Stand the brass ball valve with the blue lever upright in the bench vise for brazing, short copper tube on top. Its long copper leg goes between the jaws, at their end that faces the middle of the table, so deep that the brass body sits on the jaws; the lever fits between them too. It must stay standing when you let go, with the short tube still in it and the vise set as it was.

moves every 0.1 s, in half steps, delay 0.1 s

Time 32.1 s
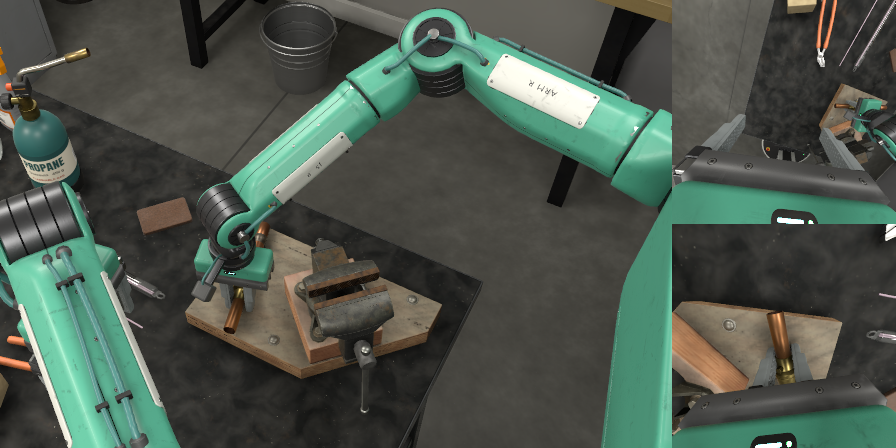C552 R464772420499600494402501519023e539679466 L437692357500600500531500595110e486652278

R508450492487498501500
R510432484482496499500
R514422479473494501500
R517420475469494500500e531492533
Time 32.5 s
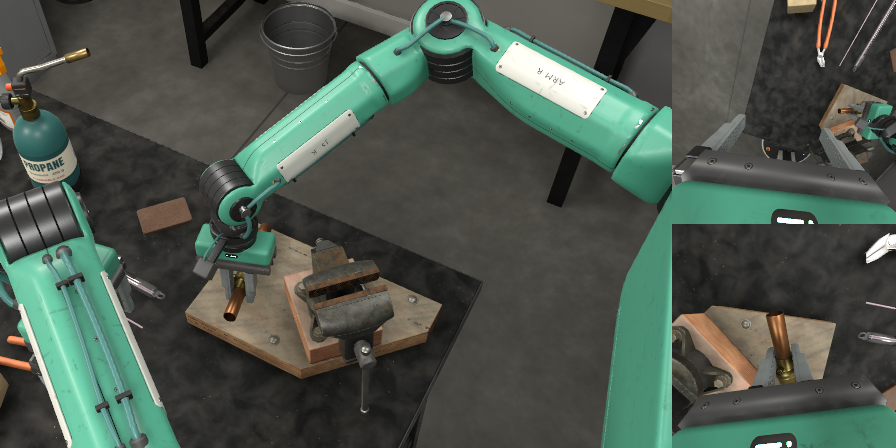C552 R465761417499598482401502517022e543676470 L437692357500600500531500595110e486652278

R519422476465494499500e527500530
R520424472465494501500e529506530
R522426473465494501500e526512527
R522428473465494501500
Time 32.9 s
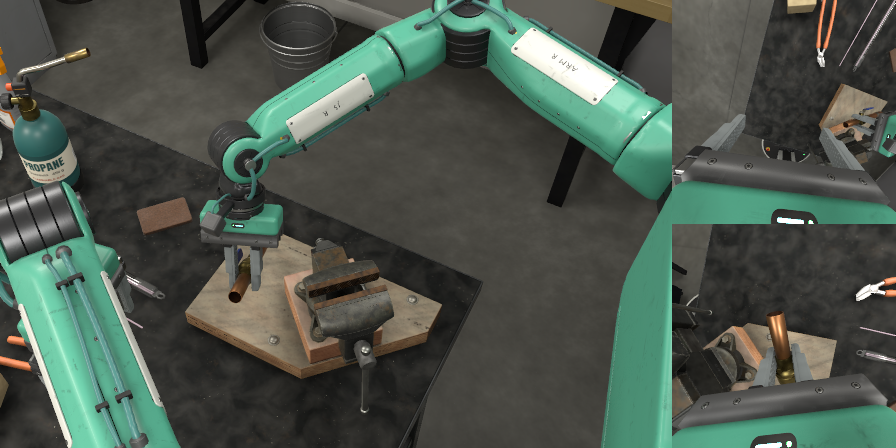C552 R469745412499590457401505511022e550676478 L437692357500600500531500595110e486652278

R522432473465494501500
R522434473465492501500
R523438473465492501500
R524442471465494501500
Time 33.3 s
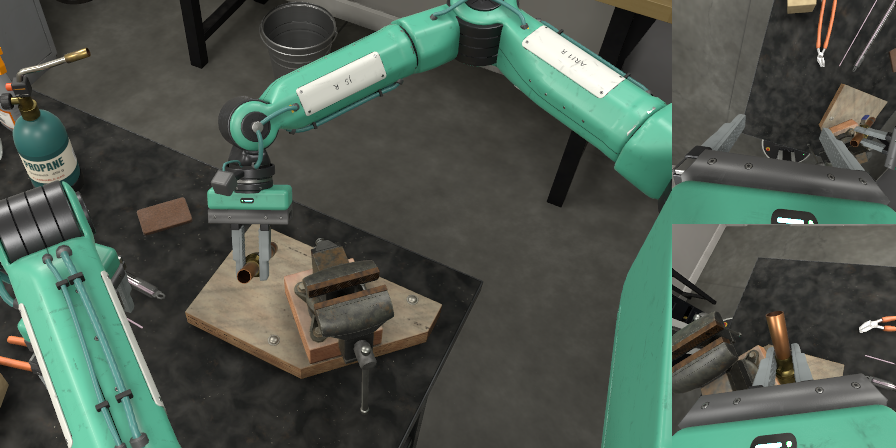C552 R473731406502576435400506505022e556679484 L437692357500600500531500595110e486652278

R522444473465494499500
R522448473465494499500
R523452473465494501500e511534507
R525456474465494501500e507536504
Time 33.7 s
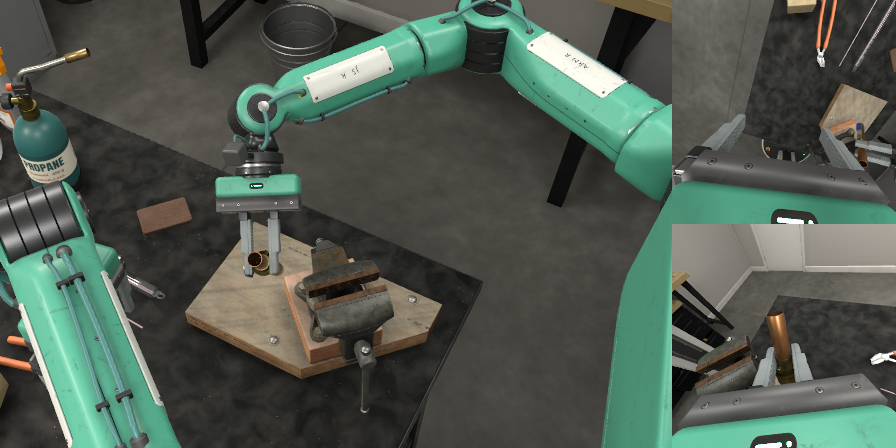C552 R478719400505553416400507498022e560688487 L437692357500600500531500595110e486652278

R525458474465494501500e506538502
R523464475465494501500e504542499
R523466475465494501500e503544497
R525472475465494501500e503550495
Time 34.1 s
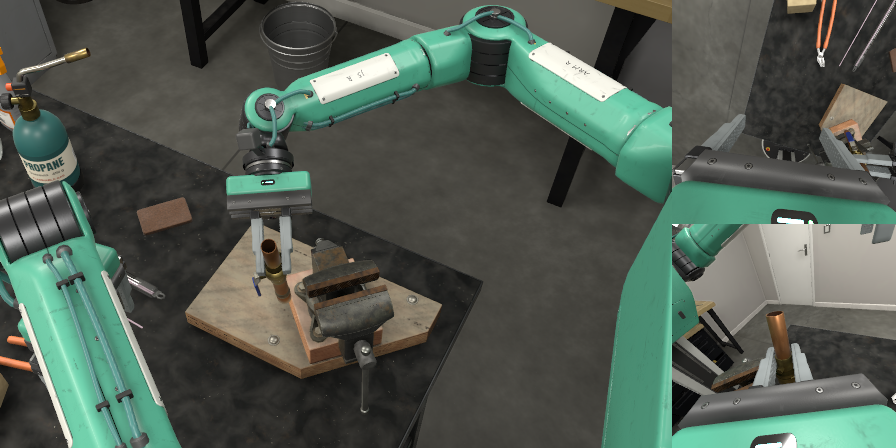C552 R483712395509529405400505492022e563696488 L437692357500600500531500595110e486652278

R525476475465494501500e502550492
R522482477468494502500e501548490
R520484480473494501500e501540490
R514488485479496501500
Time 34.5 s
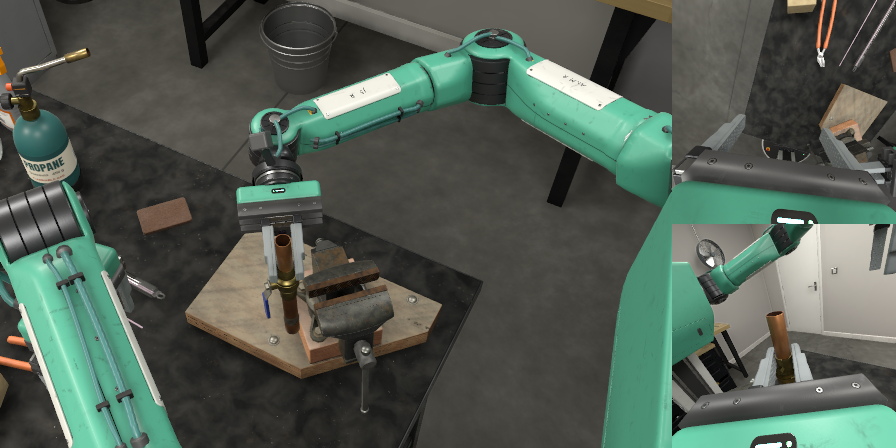C552 R487708391513509401401501488022e564703487 L437692357500600500531500595110e486652278

R509492490487498501500
R505494495
R504496499498500499500
hold
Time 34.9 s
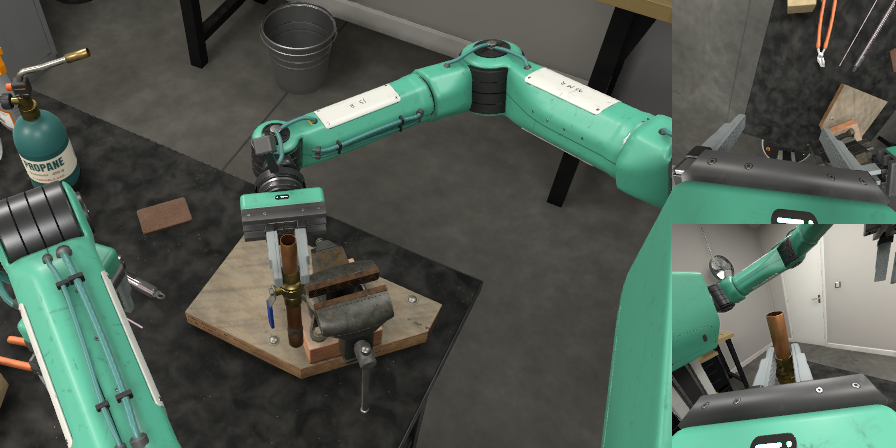C552 R488707389514501401401500486022e564708486 L437692357500600500531500595110e486652278

hold
hold
hold
R503498497
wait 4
R504496499502502501500
R508498502504506501500
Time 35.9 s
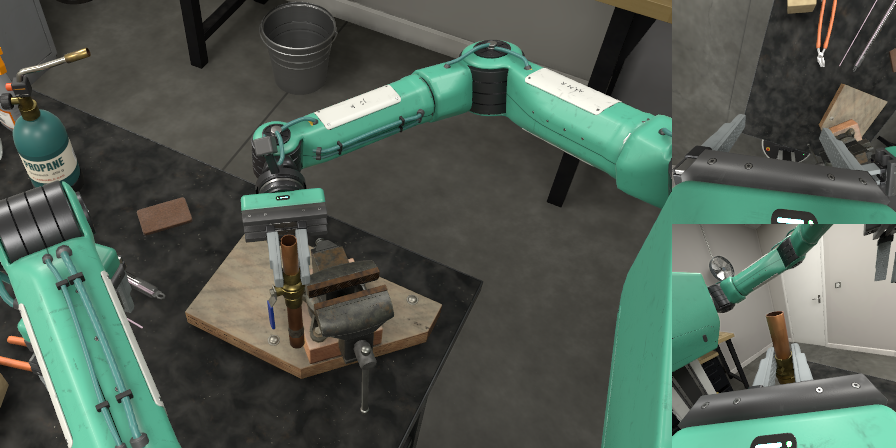C552 R488707389514501401401500486022e564708486 L437692357500600500531500595110e486652278

R512498503506510502500
R517500505506510502500
R523500508506508500500
R529500509506506500500
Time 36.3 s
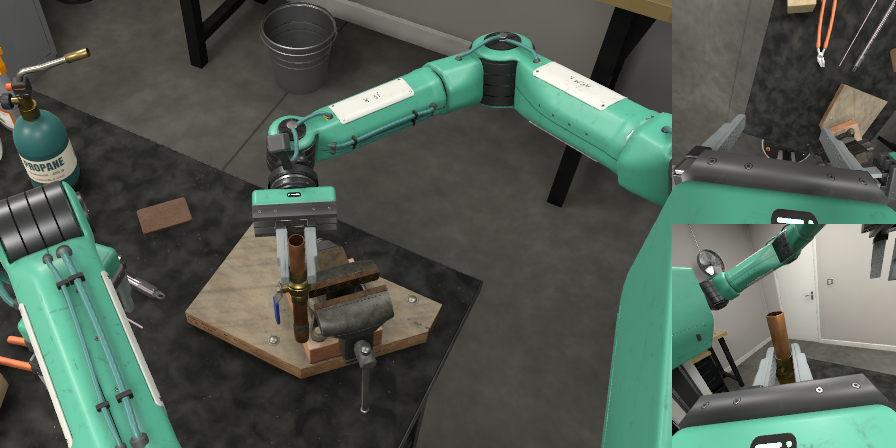C552 R491708390507505400400500493022e569707490 L437692357500600500531500595110e486652278

R531498508
R535500509
R535502507
R530502506
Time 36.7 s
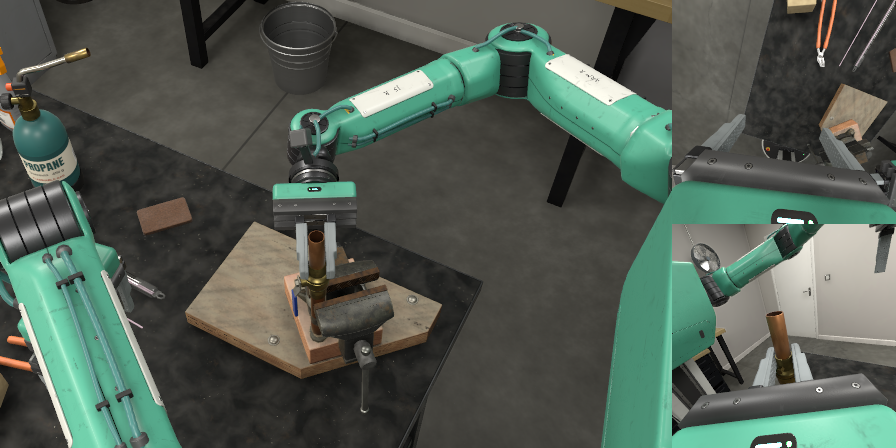C552 R498709393505508400400500495022e577705494 L437692357500600500531500595110e486652278

R522502504
R513504499
R507504498
R503504497
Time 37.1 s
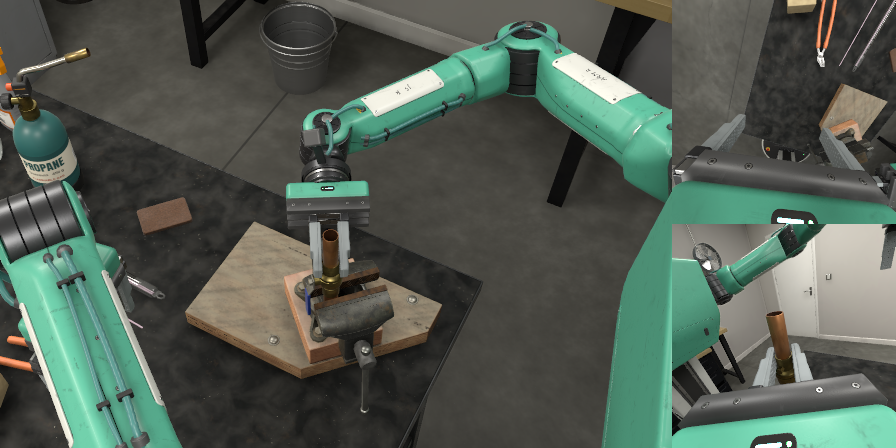C552 R501710394505508400400500495022e579706495 L437692357500600500531500595110e486652278

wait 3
R503498497
R503500497
hold
R503502497
hold
hold
R501500496500500500522
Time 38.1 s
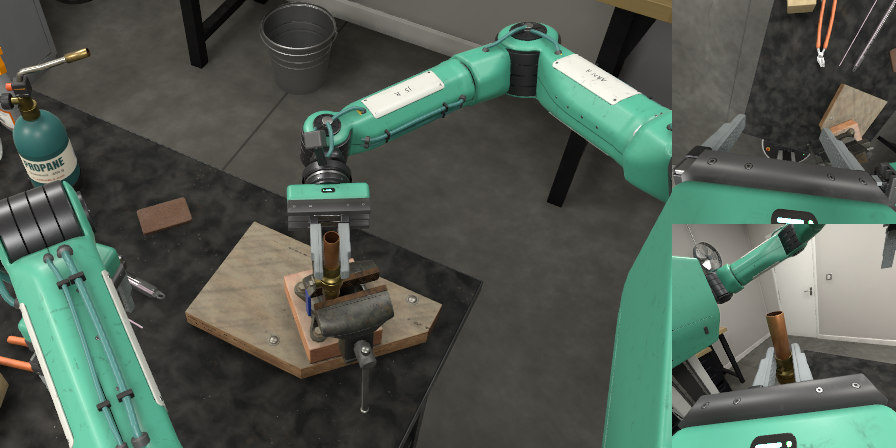C552 R501711394505508400400500495022e579706495 L437692357500600500531500595110e486652278

R501498496500500500534
hold
hold
hold
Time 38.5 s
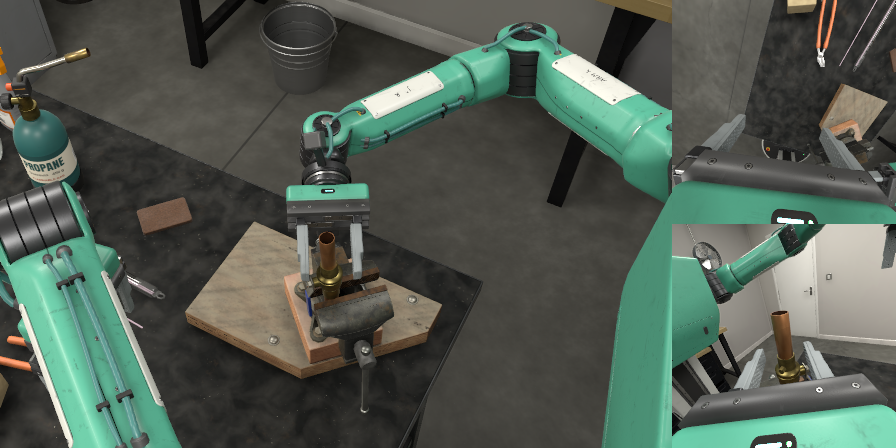C552 R501711393505508400400500495056e579706495 L437692357500600500531500595110e486652278

R502498501
R502496507
R502494515500500500520
R501490529e509490506
R499486543e512484509
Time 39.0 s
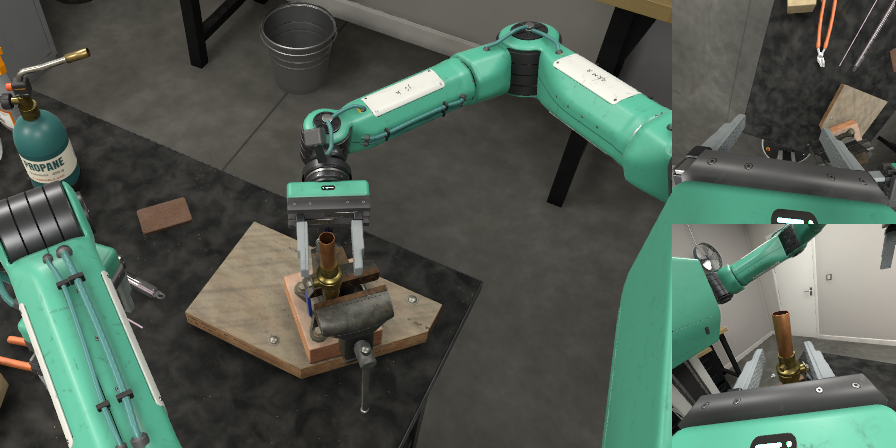C552 R501710396505507400400500495076e581705496 L437692357500600500531500595110e486652278

R499476560
R499466568
R498462564
R498464555
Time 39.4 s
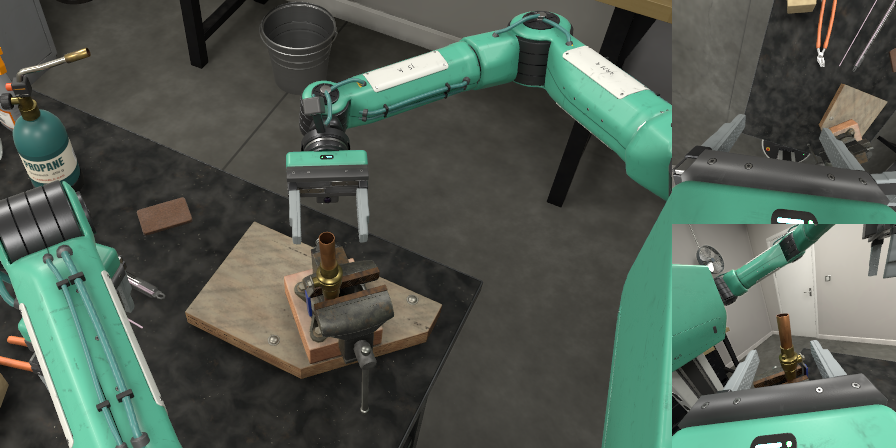C552 R500705409505508400400500495076e585702499 L437692357500600500531500595110e486652278

R500470539
R502480523
R502490509
hold
